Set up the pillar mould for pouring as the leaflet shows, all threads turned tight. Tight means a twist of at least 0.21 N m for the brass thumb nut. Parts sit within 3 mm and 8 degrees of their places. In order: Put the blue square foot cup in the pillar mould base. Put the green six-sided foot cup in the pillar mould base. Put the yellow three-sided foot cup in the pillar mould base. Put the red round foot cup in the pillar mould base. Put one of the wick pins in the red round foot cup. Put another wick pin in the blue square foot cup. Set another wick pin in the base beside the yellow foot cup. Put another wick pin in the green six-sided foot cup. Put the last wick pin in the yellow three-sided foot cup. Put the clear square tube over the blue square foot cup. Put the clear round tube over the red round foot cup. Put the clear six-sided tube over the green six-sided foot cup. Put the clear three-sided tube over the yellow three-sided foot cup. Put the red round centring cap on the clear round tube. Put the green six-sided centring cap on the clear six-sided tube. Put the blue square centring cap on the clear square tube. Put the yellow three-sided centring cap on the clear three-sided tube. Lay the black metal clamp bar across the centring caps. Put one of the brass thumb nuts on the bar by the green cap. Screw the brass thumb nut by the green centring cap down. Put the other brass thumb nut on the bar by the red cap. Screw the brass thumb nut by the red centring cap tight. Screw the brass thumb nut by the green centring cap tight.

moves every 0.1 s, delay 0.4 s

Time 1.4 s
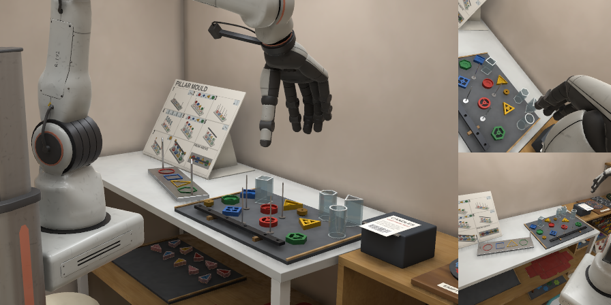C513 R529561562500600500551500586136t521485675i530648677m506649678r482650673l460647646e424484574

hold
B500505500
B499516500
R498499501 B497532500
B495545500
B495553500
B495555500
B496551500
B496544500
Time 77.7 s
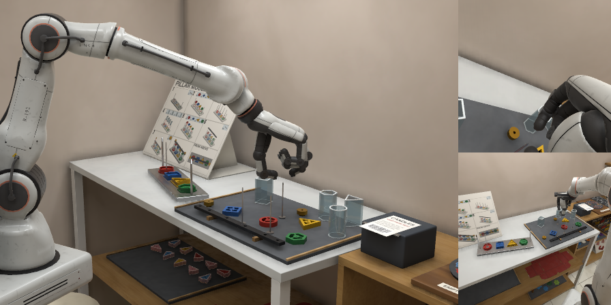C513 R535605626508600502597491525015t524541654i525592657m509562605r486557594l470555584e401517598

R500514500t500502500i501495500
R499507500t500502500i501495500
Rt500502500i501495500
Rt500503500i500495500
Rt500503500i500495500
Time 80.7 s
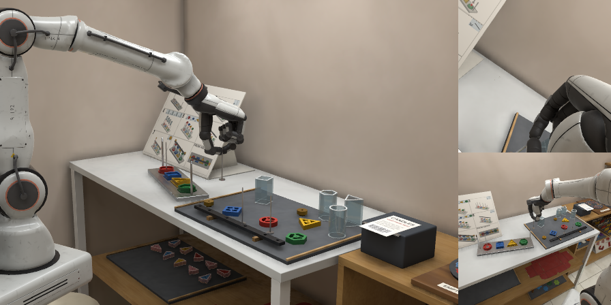C513 R496601672508600504583491555000t525554654i527574656m509563591r486560582l469558574e380514596

R464501541501491501500
R466502539501492501500
R467503537501492501500
R469507535501492501500
R473512530501493501500
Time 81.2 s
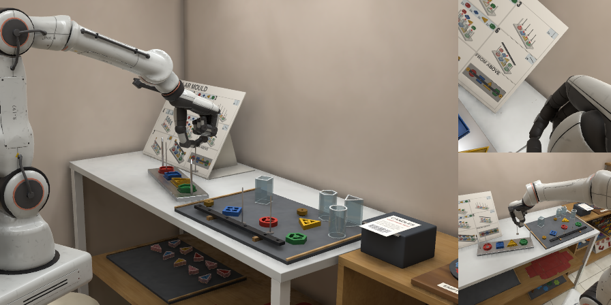C513 R476601694508600505573491568000t525554654i527574656m509563591r486560582l469558574e379514595

R482515519501495501500
R490516510
R497511503
hold
hold
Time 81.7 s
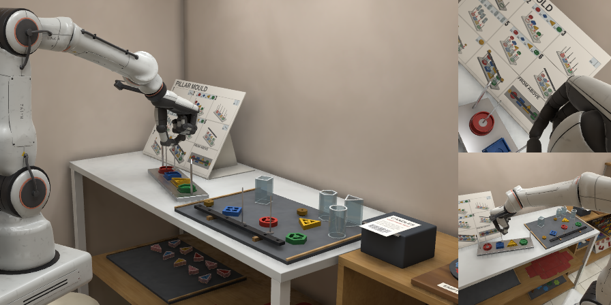C513 R460605713507600505563492577000t525554654i527574656m509563591r486560582l469558574e382515599

hold
hold
hold
R501499499
hold
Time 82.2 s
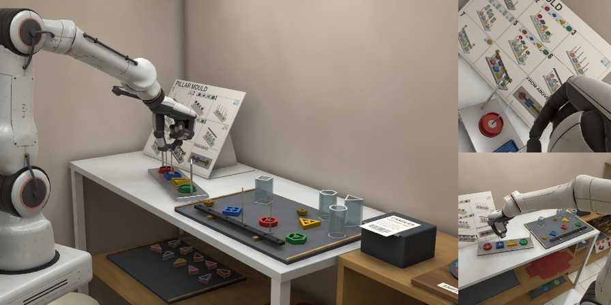C513 R459609714506600506562492578000t525554654i527574656m509563591r486560582l469558574e383515601

hold
hold
R503501501499500503500
R506502503498500507500
R508502503497500508500
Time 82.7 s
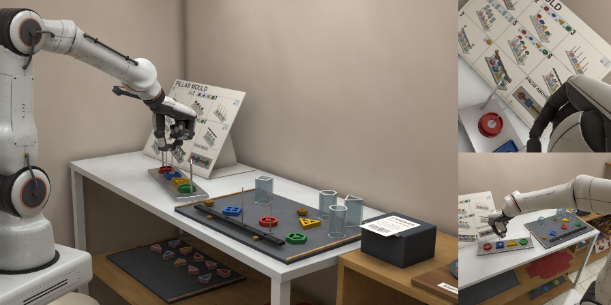C513 R459609714506600506563492578000t525554654i527574656m509563591r486560582l469558574e383515601

R507501503497500507500
R503502502498500504500
R501504500
R501502499
R501501499501500499500
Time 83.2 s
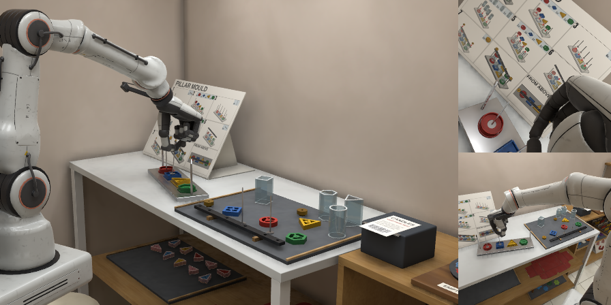C513 R461610715497600503563500578000t525554654i527574656m509563591r486560582l469558574e386515605

R498500498503500496500
R494499496505501492500
R492499494505501491500
R492500495504500492500
R495501497503499495500
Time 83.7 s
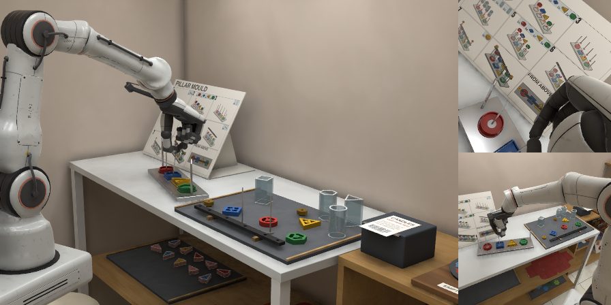C513 R462611716495600502563502578000t525554654i527574656m509563591r486560582l469558574e388516608

hold
hold
hold
hold
hold
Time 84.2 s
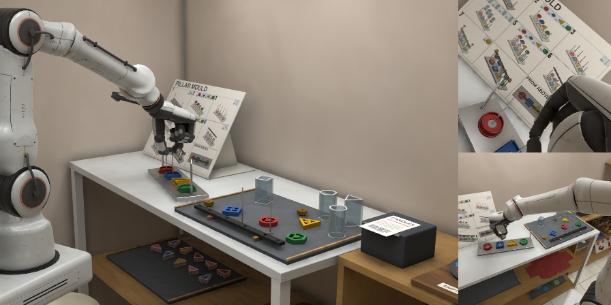C513 R459612714508599510562487577000t525554654i527574656m509563591r486560582l469558574e383515601

R499500499
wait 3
Rt500502499i500498499
Rt500500501i500499500
Rt500499500i500501500
Rt500498500i500502500
Rt500497500i500503500
Rt500497500i500503500
Rt500492500i499511500m500499505r500498503l501498503
Rt500487501i498515500m500500509r501496505l500498505
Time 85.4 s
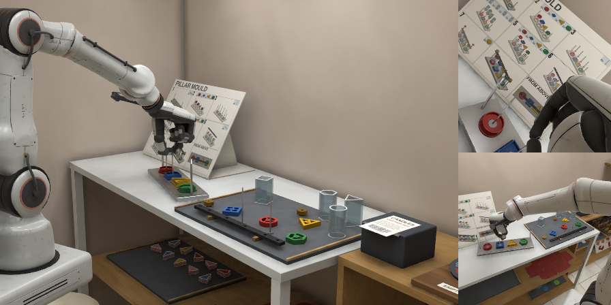C513 R459612714508599510562488577000t524553654i527575657m509563591r486560582l469558574e383515601

Rt500490501m500500509r500498509
Rt500496500m500500508
Ri499502500m500500505r500501505l501500502
Rm500500504r500500503l501500502
Rl501500502
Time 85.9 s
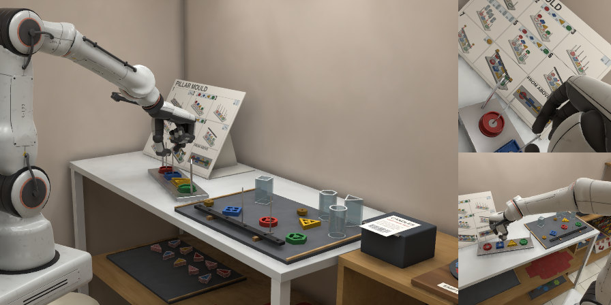C513 R459612714508599510562488577012t524542655i526589657m509562598r486557586l469556578e383515601

Rr500500502l500500502
Rl500500502
Rl500500503
R500498499
R500497499
R500490499l501499501
R500480500
R504473491500502500500
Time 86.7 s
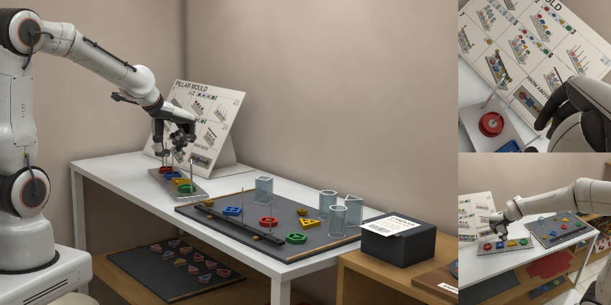C513 R459612714508599510562487577015t524541654i524593657m509562605r486557594l469556583e383515601

R512473476499504501500
R519478463500507501500
R523487456500508500500
R524495453499509500500
R525498452499509501500
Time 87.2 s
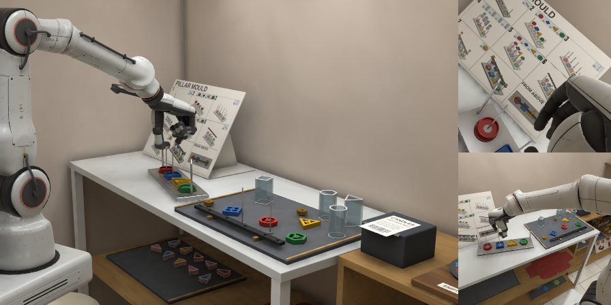C513 R460604713508599509563487577015t524541654i524593657m509562605r486557594l470555585e381514598

R525500451499509501500
R525500452498509500500
R525500452498509500500
R526500451498509500500
R525501451498510500500
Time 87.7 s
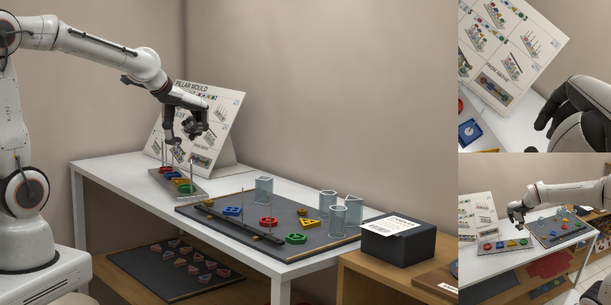C513 R471598690508599509574488567015t524541654i524593657m509562605r486557594l470555585e373515589

R526500451498510500500
R525500452498509500500
R526500451499509500500
R525501452499509500500
R525501452498509500500
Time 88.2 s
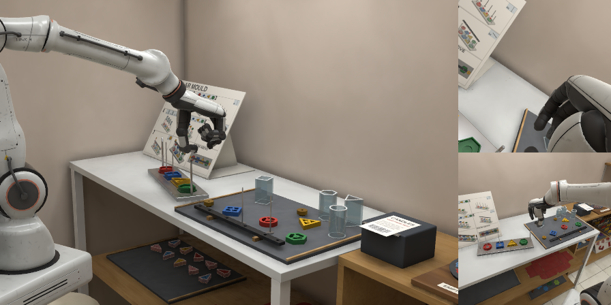C513 R485598664508599507584489553015t524541654i524593657m509562605r486557594l470555585e367515588

R524502453498509500500
R523503455498509500500
R523506457498509500500
R520509462498507500500
R516514470498506499500
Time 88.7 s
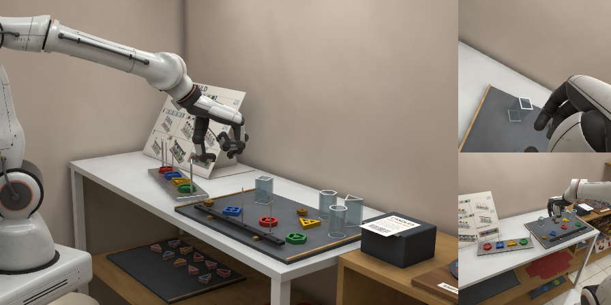C513 R498598638508600505592491539015t524541654i524593657m509562605r486557594l470555585e367515592

R509517482499504499500
R503515492
hold
hold
hold
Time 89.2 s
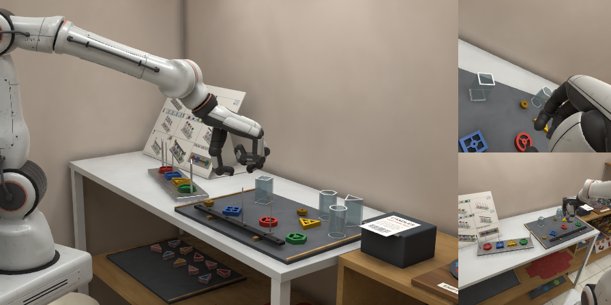C513 R509602617508600503596492526015t524541654i524593657m509562605r486557594l470555585e374515595

hold
hold
R500500501
hold
R500499501
